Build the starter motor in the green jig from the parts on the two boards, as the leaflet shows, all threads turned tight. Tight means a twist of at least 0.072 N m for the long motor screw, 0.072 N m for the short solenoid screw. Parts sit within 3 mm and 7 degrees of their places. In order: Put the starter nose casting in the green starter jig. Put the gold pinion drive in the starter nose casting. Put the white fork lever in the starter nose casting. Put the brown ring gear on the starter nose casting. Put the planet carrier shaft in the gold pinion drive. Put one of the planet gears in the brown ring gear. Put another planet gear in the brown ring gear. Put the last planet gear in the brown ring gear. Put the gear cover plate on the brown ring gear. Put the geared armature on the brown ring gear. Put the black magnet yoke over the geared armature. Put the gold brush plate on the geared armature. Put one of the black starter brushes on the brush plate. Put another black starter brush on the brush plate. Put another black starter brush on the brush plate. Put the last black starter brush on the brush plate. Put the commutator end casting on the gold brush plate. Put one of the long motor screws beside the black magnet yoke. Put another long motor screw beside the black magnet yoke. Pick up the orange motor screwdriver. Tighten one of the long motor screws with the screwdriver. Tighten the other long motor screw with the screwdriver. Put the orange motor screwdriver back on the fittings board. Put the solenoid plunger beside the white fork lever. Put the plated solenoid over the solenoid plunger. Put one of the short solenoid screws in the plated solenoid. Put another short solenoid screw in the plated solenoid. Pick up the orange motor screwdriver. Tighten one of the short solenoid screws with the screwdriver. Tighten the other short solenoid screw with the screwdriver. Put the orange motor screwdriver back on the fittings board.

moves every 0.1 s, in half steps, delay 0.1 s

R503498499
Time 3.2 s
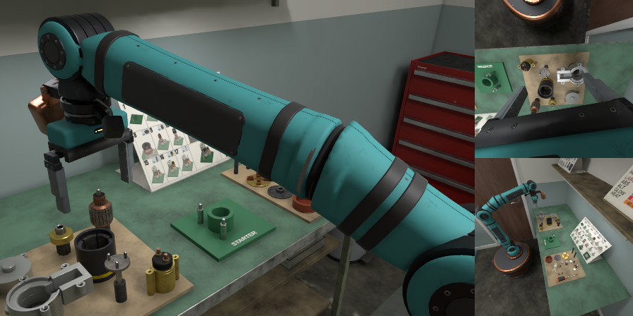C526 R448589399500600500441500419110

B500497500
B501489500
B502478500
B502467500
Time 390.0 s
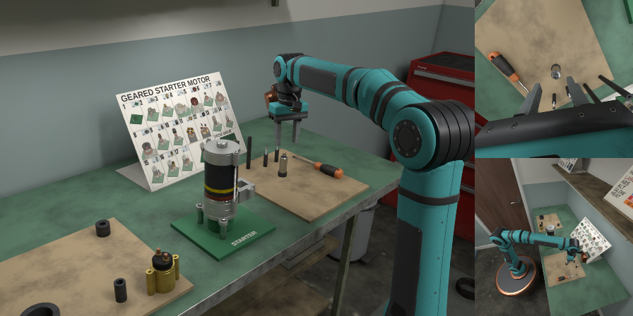C526 R543633555503600494407501462050

hold
hold
hold
hold
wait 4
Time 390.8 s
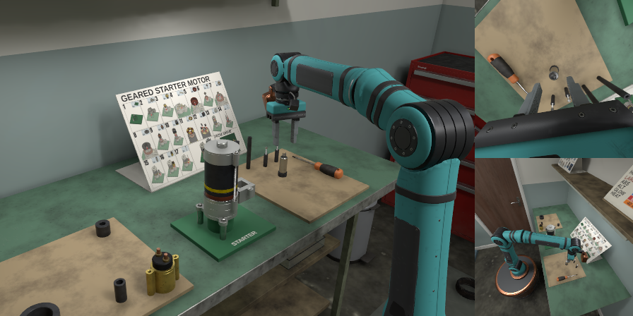C526 R542633555504600492407500462050

R500506496500500500490
R502516497
R502532497
R502544497
R503550495499500502500
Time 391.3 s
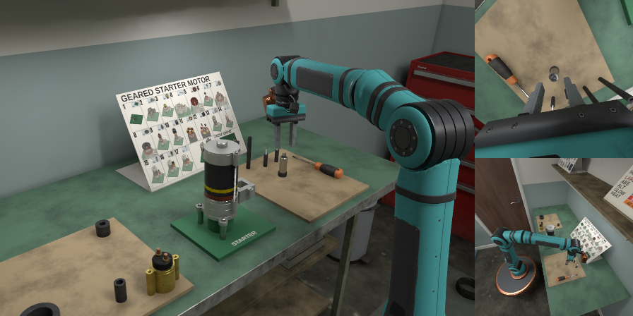C526 R542636555504600492407500462040

R502546497
R502534497
R499522497
R499510497
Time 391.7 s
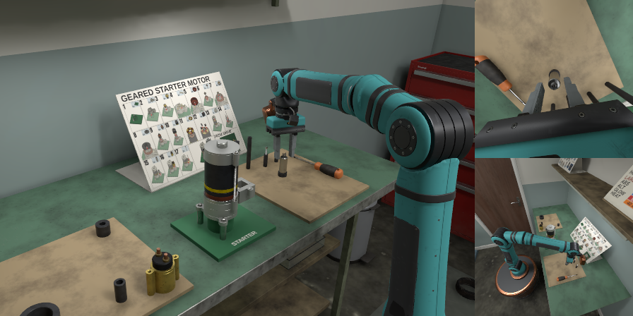C526 R543645554503600491407499463040

hold
hold
R500498496500500500472
hold
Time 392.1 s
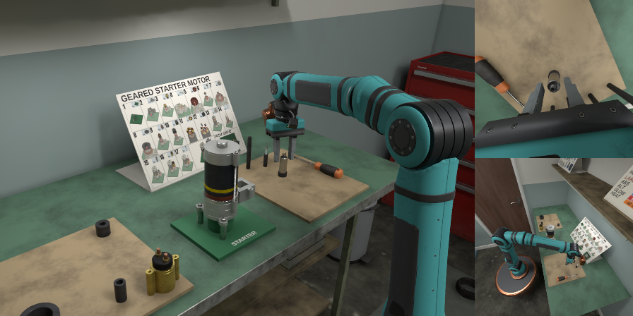C526 R543647554503600491407499462040

hold
R501496498
hold
hold
R501484498
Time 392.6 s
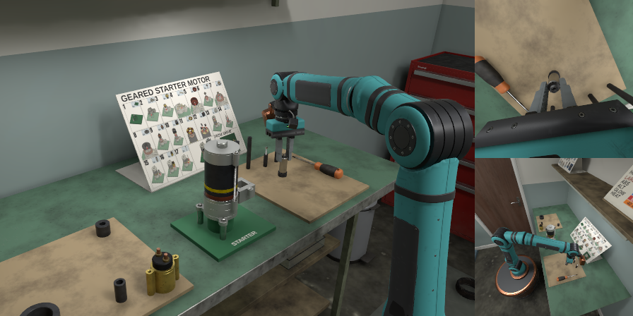C526 R543647554503600491407499462023

R499472497
R499462497502502501500
R498456492501506498500
R489450475500514500500
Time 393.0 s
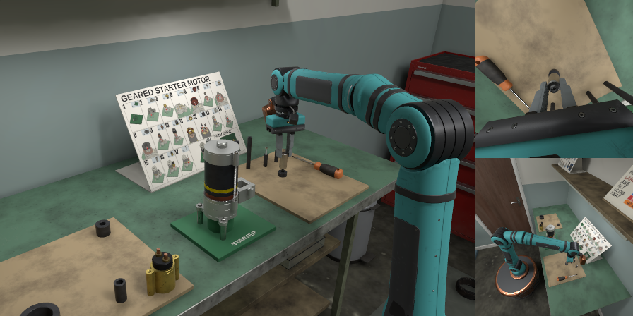C526 R542642554503600492407499463023

R474446451500524500500
R459446425500536500500
R449448406500542500500
R445452397500542500500
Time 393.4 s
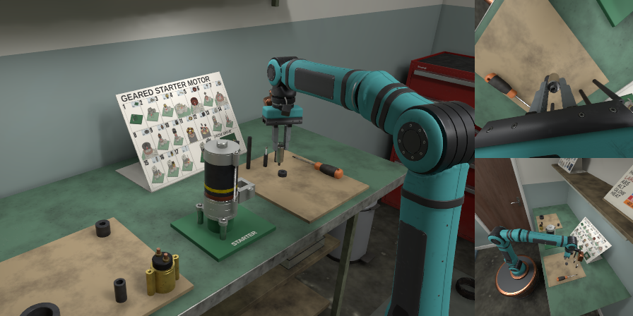C526 R537633545502600491402500480023

R442454395500542500500
R442454395500542500500
R442452395499540502500
R443452393499538502500
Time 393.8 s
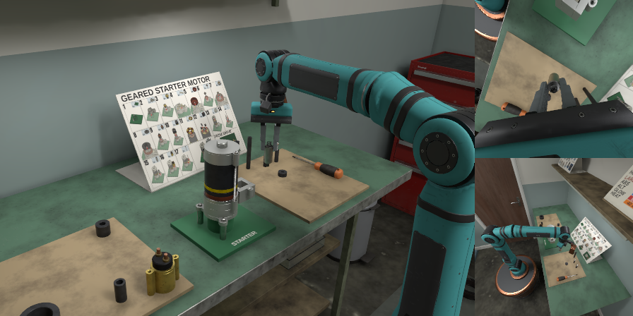C526 R526625526500600492400500508023

R442454395499536502500
R442454395498536499500
R443460397497536501500
R448474407499536502500
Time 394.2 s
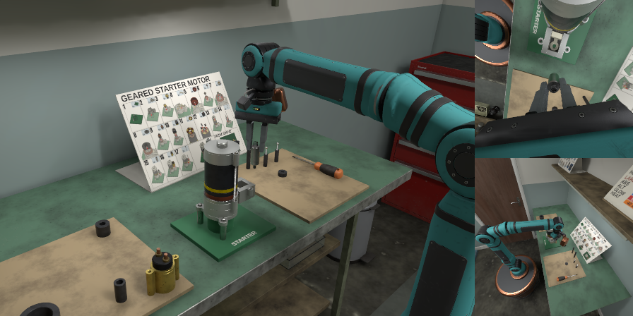C526 R516617506498600492405500531023

R459494422499534502500
R474512449499526502500
R487522474500516500500
R495518493500508500500
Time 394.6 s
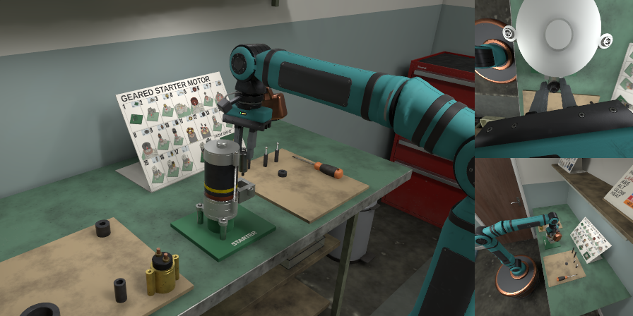C526 R509616493495600493413500549023

hold
R503500499
hold
hold
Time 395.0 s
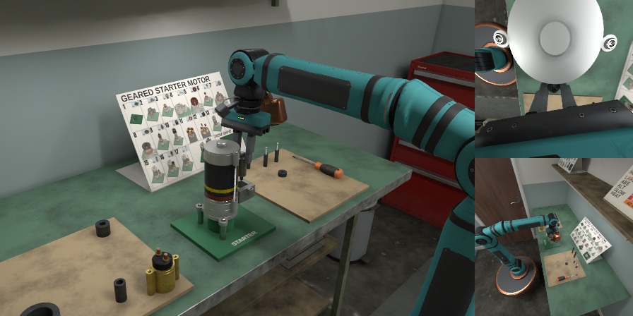C526 R508619493495600493414500551023

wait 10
R503502499
R503508499498500499500
R503512499
R501514498
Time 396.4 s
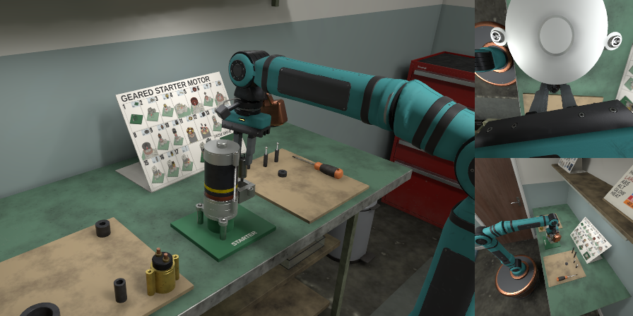C526 R508620493496600492414500551023

R501512498
R501510498
R501506498
hold
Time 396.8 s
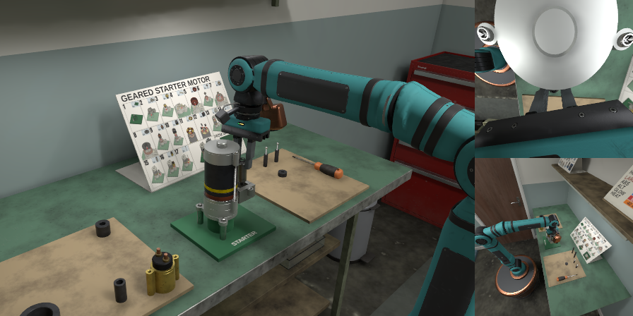C526 R508623493496600492414501551023

hold
hold
R503504499
R503512499
R503516499
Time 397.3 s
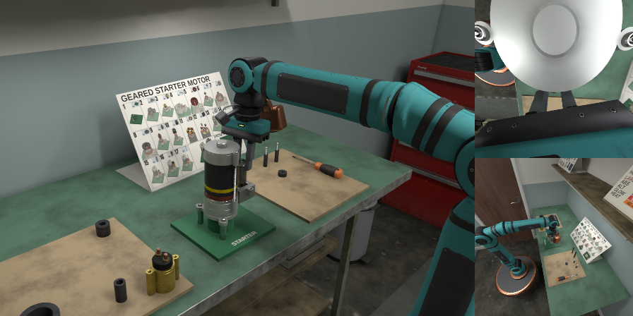C526 R508624493496600492414501551023

R501516498
R501516498
R501518498
R501516498
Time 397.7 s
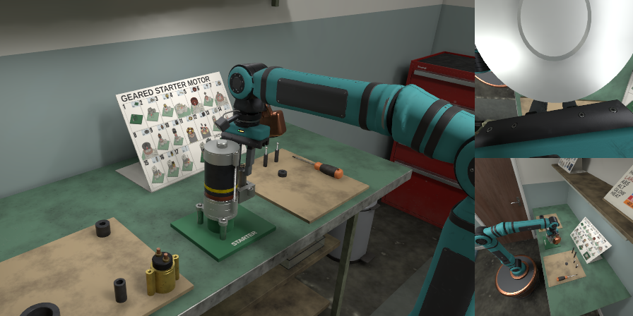C526 R508627493496600492414501551023

R501512498
hold
R501498498
hold
hold
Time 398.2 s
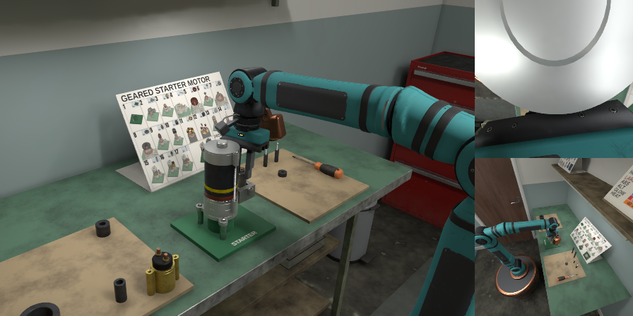C526 R508629493496600492414500551023

hold
R501500498500500500510
R501500498500500500509
hold
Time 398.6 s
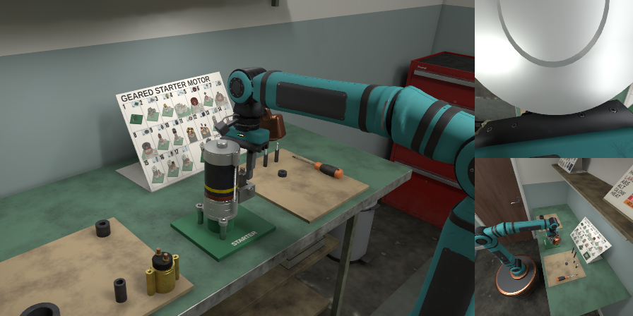C526 R508630493496600492414501551033

hold
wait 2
R503484499
R503468499
R503440499502494501500
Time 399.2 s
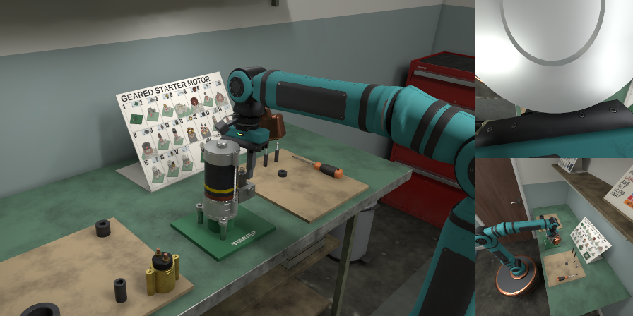C526 R508628493496600492414501551032

R501416498502488501500
R499394497502476501500
R498382495500466500500
R498378492500456500500
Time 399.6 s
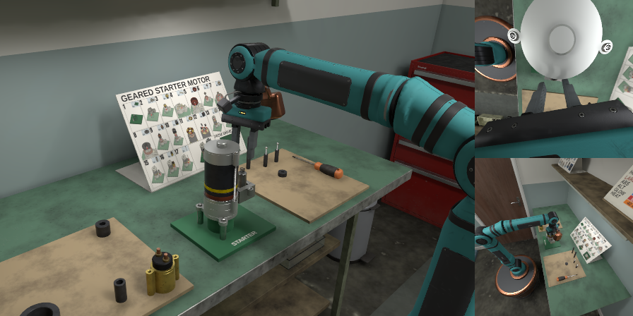C526 R508612493496600493409500542032

R494378485502450501500
R487382474502446501500
R480392462503442499528
R470424447503446499500
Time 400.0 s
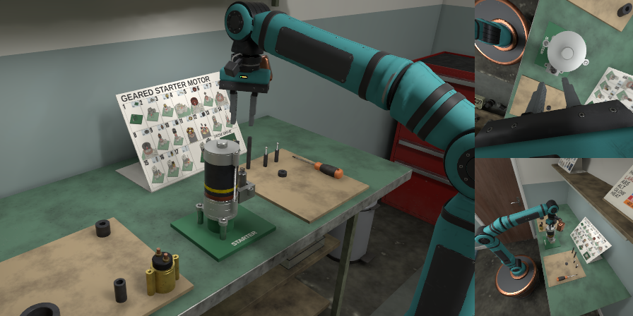C526 R507590490498600493401499511032

R462462433502452501500
R455508420500458500500
R452540414500460500500
R450562413500462500500
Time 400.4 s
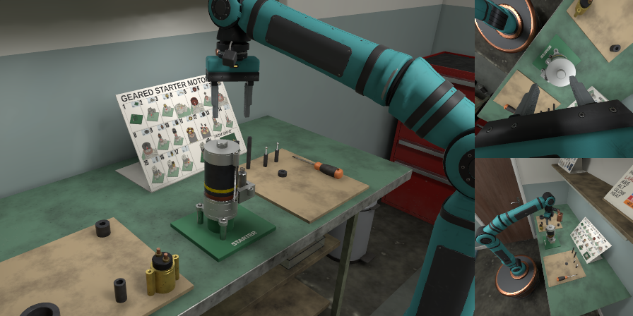C526 R499585478501600495402500480060

R448570412502464501500
R448572412501462503500
R448572412501456503500
R450574413501446503500
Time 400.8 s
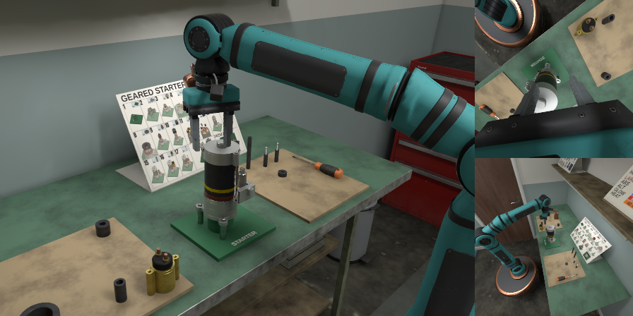C526 R489598462502600496410500457060

R450574413501440503500
R450574413500436504500
R449572415500434504500
R447572414500434504500
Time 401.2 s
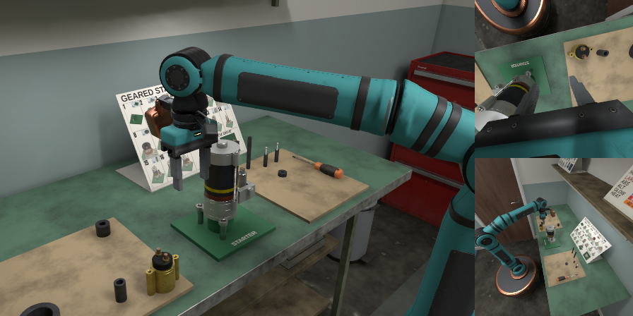C526 R480612446502600498433500426060

R449572415500434504500
R454572422500436504500
R462568433500440504500
R475556454501456503500
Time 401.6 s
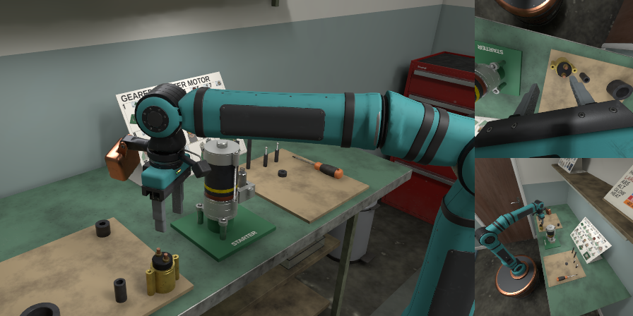C526 R470625431501600500470500405060

R487540474499474502500
R496522491499488502500
hold
hold
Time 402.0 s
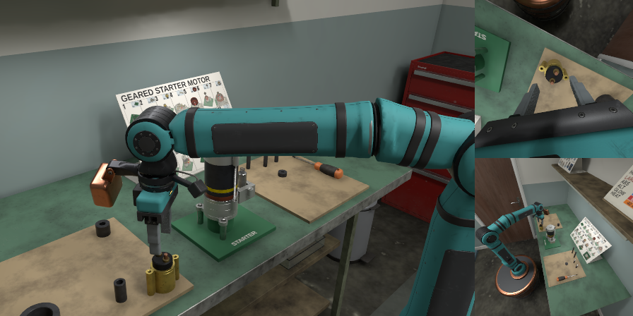C526 R467632426500600500486500401060

hold
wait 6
R504512500
R505526498
R505544498
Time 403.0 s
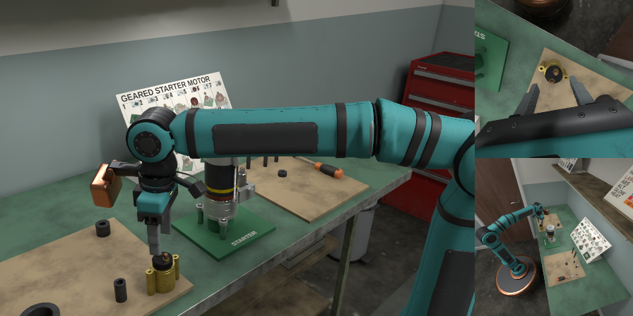C526 R467633426500600500486500401060

R503554499
R503550499
R503536499
R503516499
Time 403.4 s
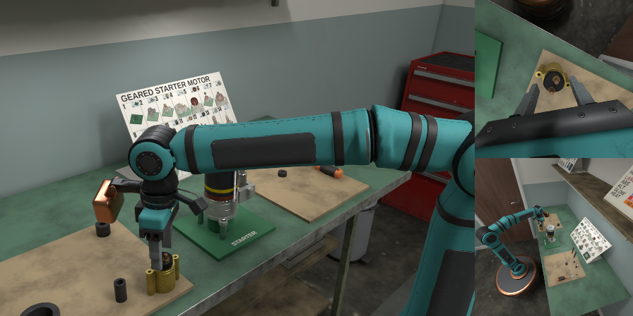C526 R468643426500600500486500401060

hold
R502498501
R502498501500500500470
hold
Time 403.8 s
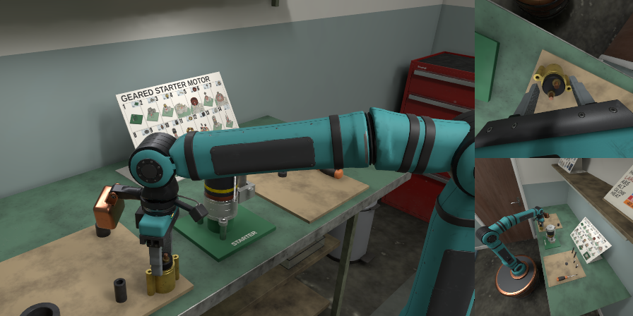C526 R468645426500600500486500401060

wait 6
R503496502
hold
hold
R504484500500502500500
